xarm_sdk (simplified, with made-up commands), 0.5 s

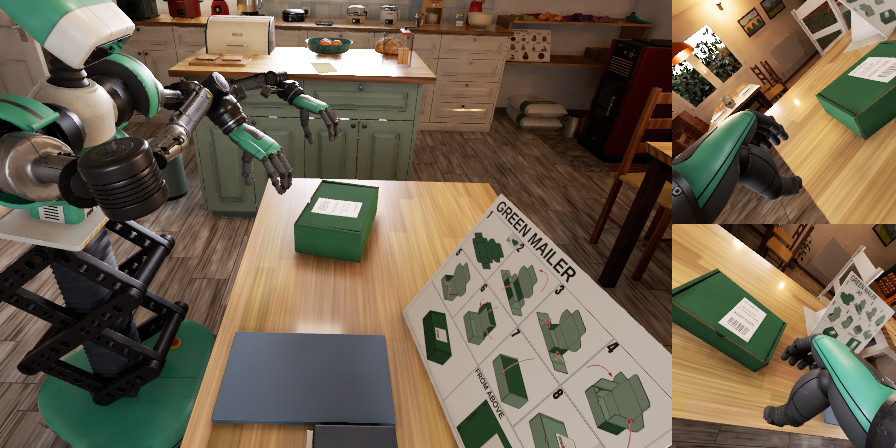R 471 -37 978, 0 -1 -100, 97 -23 0, 71, tips 15 4 124, 21 89 125, 4 90 125, -13 90 122, -28 92 108. L 579 328 951, 27 -17 -95, -87 37 -31, 55, tips 15 -12 125, 21 -82 126, 4 -82 125, -13 -83 122, -28 -85 109. Base. Camera 622 -892 1400, 1 85 -52, 100 1 3
right.set_servo_cartesian([470.7, -36.6, 977.7, 179.9, 0.3, 76.7])
right.set_gripper_position(625)
right.move_thumb(14.9, 3.8, 124.0)
right.move_index(21.4, 89.2, 125.4)
right.move_middle(3.9, 89.5, 125.3)
right.move_ring(-12.9, 90.2, 121.6)
right.move_little(-27.6, 91.6, 108.4)
left.set_servo_cartesian([579.2, 328.1, 950.9, -161.7, -2.7, -113.8])
left.set_gripper_position(489)
left.move_thumb(14.8, -11.6, 124.6)
left.move_index(21.1, -81.7, 125.6)
left.move_middle(4.1, -82.0, 125.2)
left.move_ring(-12.6, -83.1, 121.8)
left.move_little(-27.5, -85.2, 109.4)
base.move(0.0, 0.0, 0.0)

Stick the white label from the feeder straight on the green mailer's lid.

right.set_servo_cartesian([534.2, 37.9, 943.8, 179.6, 0.2, 76.7])
right.set_gripper_position(623)
right.move_thumb(15.2, 3.6, 123.8)
right.move_ring(-12.9, 90.3, 121.7)
right.move_little(-27.6, 91.8, 108.5)
left.set_servo_cartesian([579.2, 328.2, 950.9, -161.7, -2.7, -113.8])
left.set_gripper_position(490)
left.move_thumb(14.6, -11.7, 124.7)
left.move_index(21.0, -81.9, 125.6)
left.move_middle(4.2, -81.6, 125.1)
left.move_ring(-12.6, -83.0, 121.8)
left.move_little(-27.6, -85.3, 109.4)
base.move(0.1, 0.2, 0.0)
